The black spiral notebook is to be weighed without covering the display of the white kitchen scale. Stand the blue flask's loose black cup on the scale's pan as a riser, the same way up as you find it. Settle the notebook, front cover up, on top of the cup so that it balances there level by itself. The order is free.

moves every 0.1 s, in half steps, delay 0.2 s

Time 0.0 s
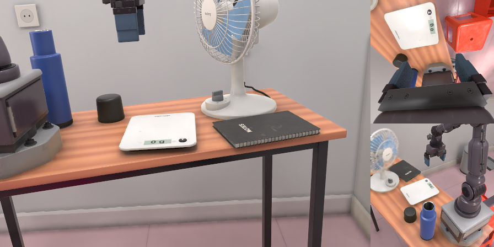C520 R472523437500600500501500400094e410432439

hold
R495506511500502500500
R485516530500508500500
R472528551500512500500
R464540567500516500500
R459544576500518500500
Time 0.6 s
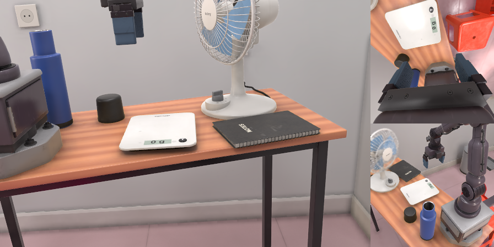C520 R470525441500600500497500400094e409432439

R458546579500518500500
R457546581500520500500
R457546581500520500500
R457546581502520501500
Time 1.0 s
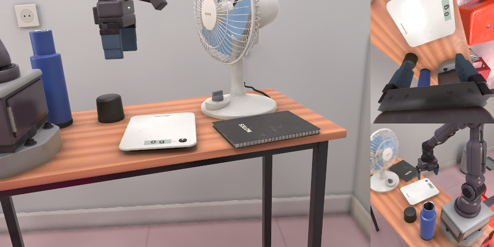C520 R460536460500600499482499402094e411432444

R457546581502520501500
R458548579500520500500
R459552578500518500500
R461556572503518499500
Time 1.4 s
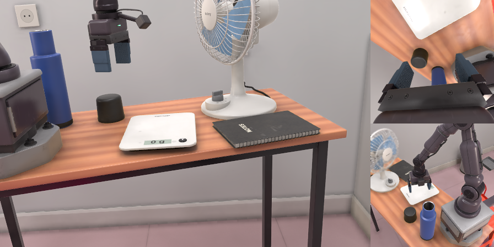C520 R450547477500600499468499405094e417435453

R465560565503518499500
R474556552500514500500
R482544536500510500500
R490526520
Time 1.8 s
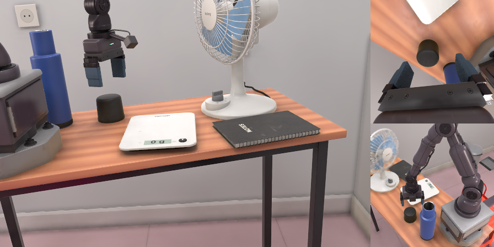C520 R443558490500600500458500409094e422440463

R498510508
hold
hold
R500504500
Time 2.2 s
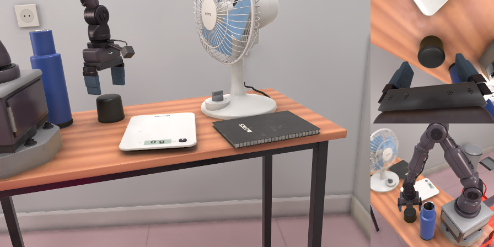C520 R442562493500600500455500411094e424444471

R500520500
R501540503
R501552503
R501554503
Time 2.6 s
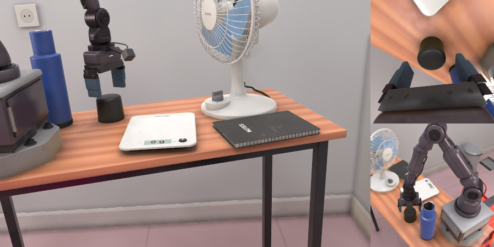C520 R442567494500600500455500411094e426447474

R500546500
R500536500
R500520500
hold
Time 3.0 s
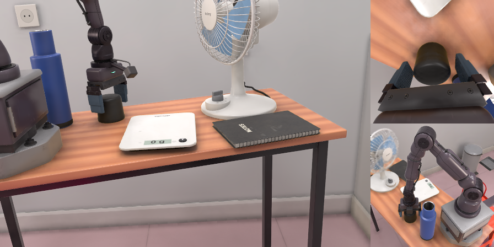C520 R442577494500600500455500411094e431455480

R500500500
R500500500500502500475
hold
R500500500500500500500
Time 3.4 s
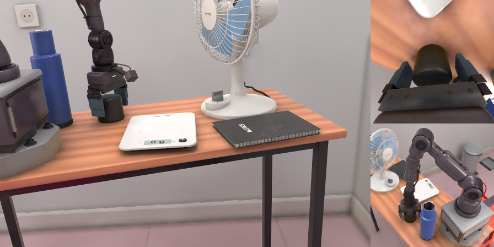C520 R442578494500600500454500411078e431456481

hold
hold
R500500500500500500496
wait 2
R504476497
R511452492
R532442476
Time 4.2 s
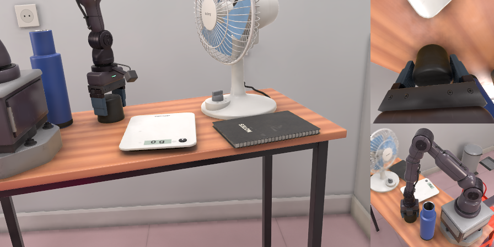C520 R442576494500600500454500411072e431454480

R555448458500502500500
R573468445500504500500
R583490439500504500500
R584500435500504500500
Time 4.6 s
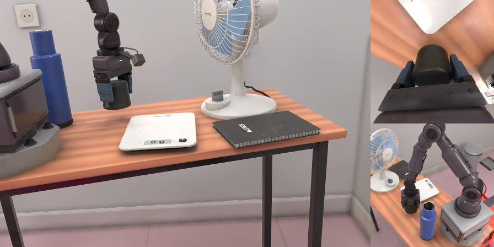C520 R450566488500600500454500411072e430448470

R583502437500504500500
R580506439498504499500
R574510443498504499500
R557516457
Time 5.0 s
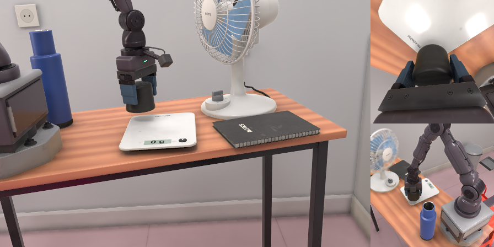C520 R470566472500600500451500413072e441450456

R539520472
R518514487
hold
hold
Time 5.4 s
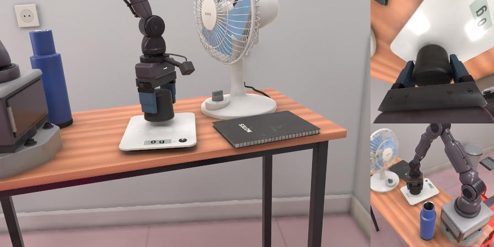C520 R479570465500600500450500414072e447455452

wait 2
R500508500
R500514500
R500518500
R500516500
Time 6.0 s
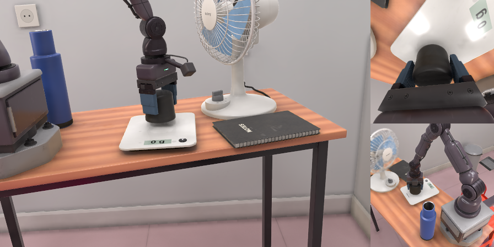C520 R479570465500600500450500414072e447455452

hold
hold
hold
R502500501500500500522
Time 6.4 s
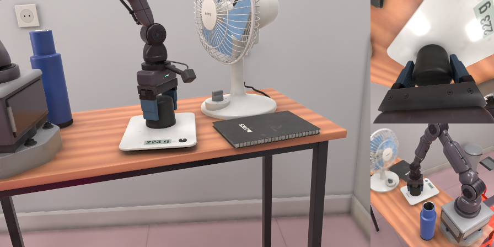C520 R479573465500600500450500414072e449457453

hold
hold
hold
hold
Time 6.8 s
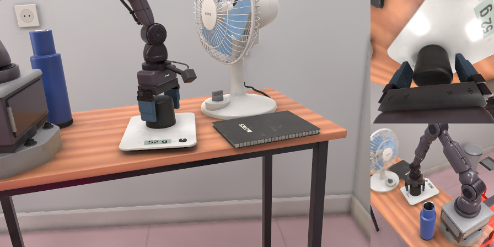C520 R480573465500600500450500414094e449457453

hold
R500474500
R502448501
R513426502505502498500
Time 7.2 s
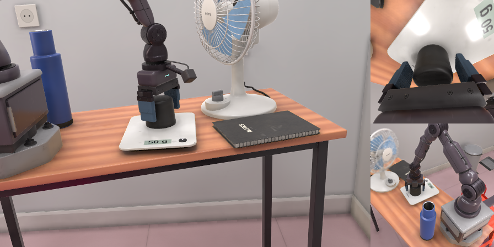C520 R479573465500600500450500414094e448456452

R526422502512502495491
R554448505520502488500
R575484507529502483463
R588508508531504482500
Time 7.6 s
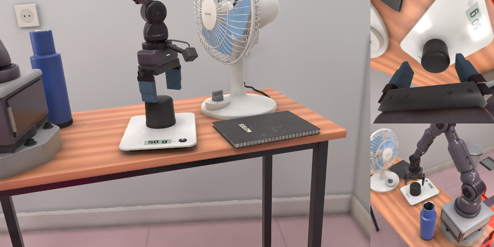C520 R482559466503600504449505414089e442449448

R589518511530504481460
R575536515524504483466
R560552519517502488481
R547562522513500493500
